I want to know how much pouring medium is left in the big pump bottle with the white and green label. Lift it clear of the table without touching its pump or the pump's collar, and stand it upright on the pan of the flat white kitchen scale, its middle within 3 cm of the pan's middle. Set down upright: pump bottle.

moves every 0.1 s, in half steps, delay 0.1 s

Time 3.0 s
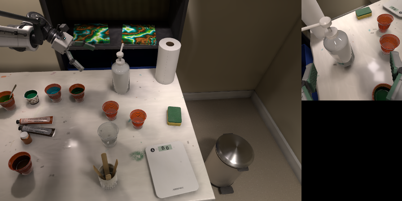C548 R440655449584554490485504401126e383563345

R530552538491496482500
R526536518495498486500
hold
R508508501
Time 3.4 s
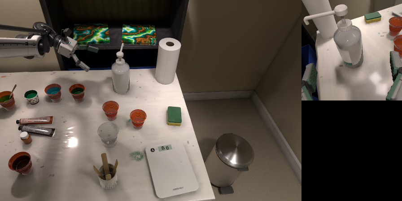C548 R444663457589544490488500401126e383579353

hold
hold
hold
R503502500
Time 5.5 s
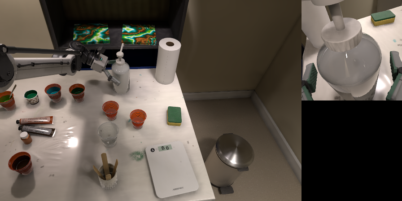C548 R478682456590543490488500401126e400595356

R500500500500500500460
R500500500500500500460
R500500500500500500465
hold
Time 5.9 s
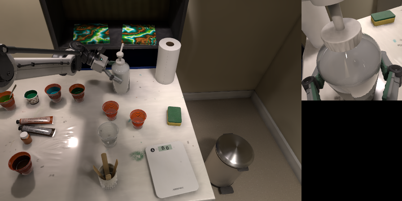C548 R478682456590543490488500401090e400595356

hold
hold
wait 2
R500488500
R500474500
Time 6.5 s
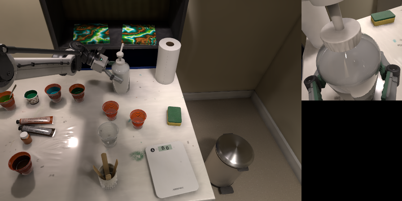C548 R478682456590543490488500401089e400595356

R502450499
R502424496
R503402490
R505390484
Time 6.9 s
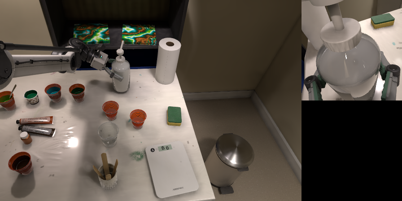C548 R478677456590543490488500401089e400591355

R509392476
R513404471
R515424469
R513444473
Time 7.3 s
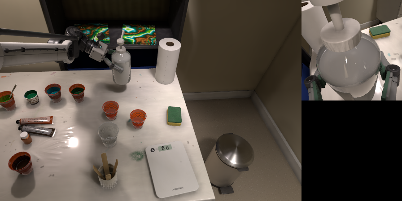C548 R479661453590543490489500401089e400578350

R509466481
R503482490
hold
R499494498
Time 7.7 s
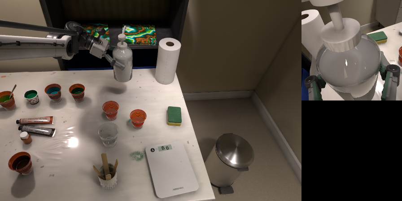C548 R481655449590543490489500401089e401571347

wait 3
R503494488
R511490475500502500500
R521486455500504500500
R530482436500508500500
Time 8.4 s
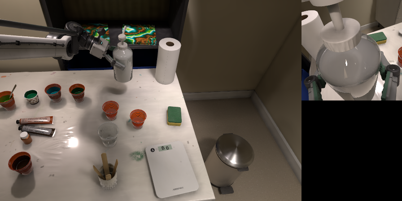C548 R482654448590543490488500401089e401570346

R542482415500512500500
R550480396500514500500
R557478381500518500500
R561478371500520500500
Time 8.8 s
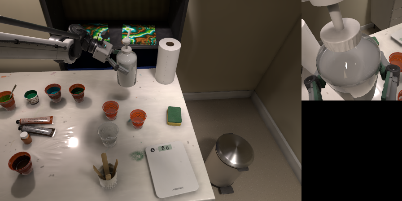C548 R488652437589543485484500401089e404564342

R563480367500524500500
R567484364500526500500
R566486363500528500500
R567488364500528500500
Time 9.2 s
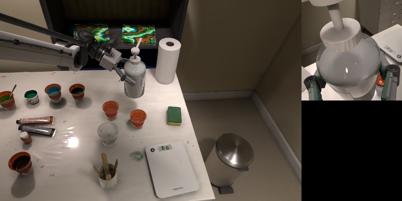C548 R498650417587543475473500404089e409556335

R566490363500528500500
R566494363500530500500
R566498363500530500500
R566502363498530501500
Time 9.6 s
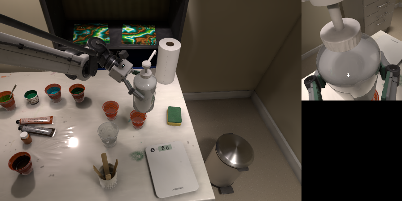C548 R508649395582543463459500409089e415551328

R565504366498528501500
R564508364500528500500
R565514366499526498500
R563522367499526498500
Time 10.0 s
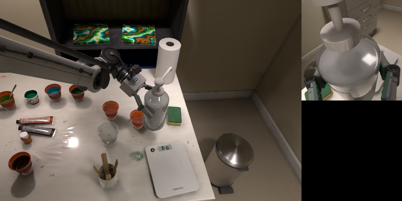C548 R519650374576543450445500416089e422548322

R563532369500524500500
R561542373500522500500
R555558383500520500500
R549570397500518500500
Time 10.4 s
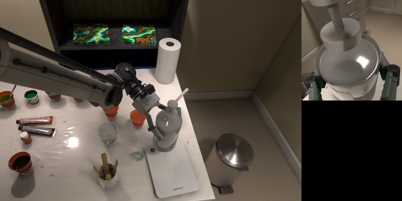C548 R529655354569542441435500424089e431549318

R536576421
R527576443500508500500
R516568464
R509556478
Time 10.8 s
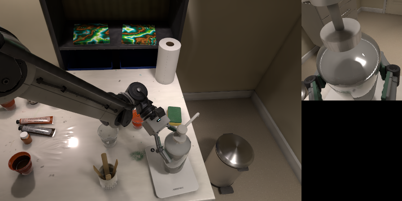C548 R536666339564542436429500429089e439556317

R505544489
R502532496
R500524500
R498516501
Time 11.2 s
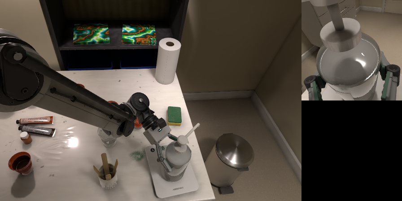C548 R537675337564542435429500430089e443561318

R497508500
hold
hold
R498500501
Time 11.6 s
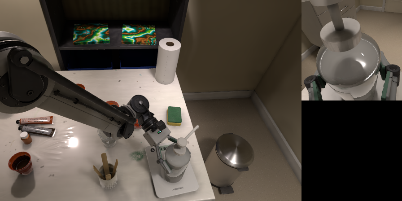C548 R537677336564542435429500430089e444563319

R500504500500500500517
hold
hold
hold
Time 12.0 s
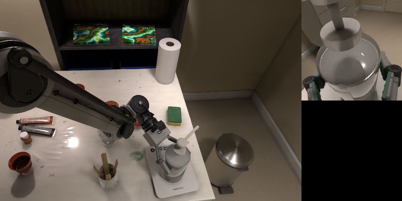C548 R537677336564542435429500430099e444563319

R498500501500500500520
R492494509
R481486519
R468474534
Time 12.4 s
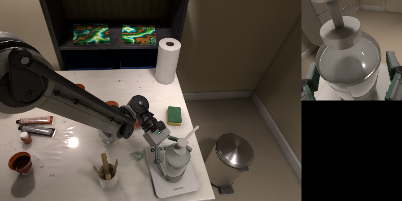C548 R537678337564542435429500430124e444563319

R455464548
R442452560
R432442570
R427432573
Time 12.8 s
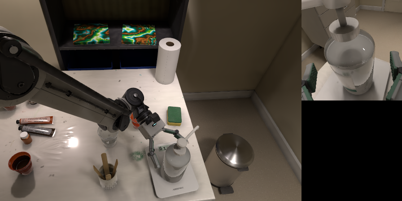C548 R531673343564542435429500430126e439560321

R426430574
R432430570
R441438561
R454450549
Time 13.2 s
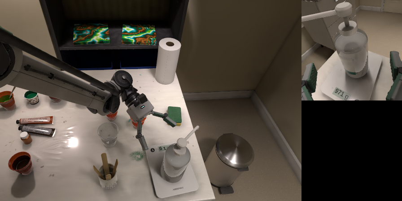C548 R520662354564542435429500430126e430554323

R464462536
R478476521
hold
hold
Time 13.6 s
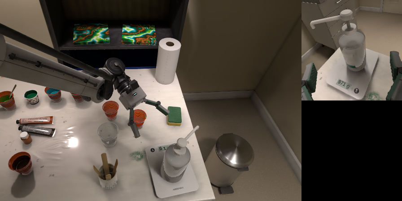C548 R513655361564542435429500430126e425551323

hold
hold
hold
hold
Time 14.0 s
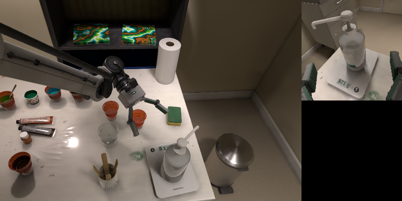C548 R513655361564542435429500430126e424551323

hold
hold
hold
hold
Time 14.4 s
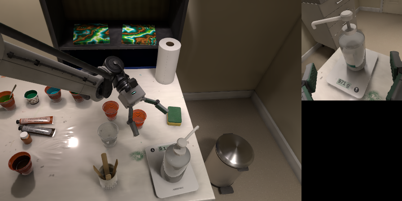C548 R513655361564542435429500430126e424551323

done
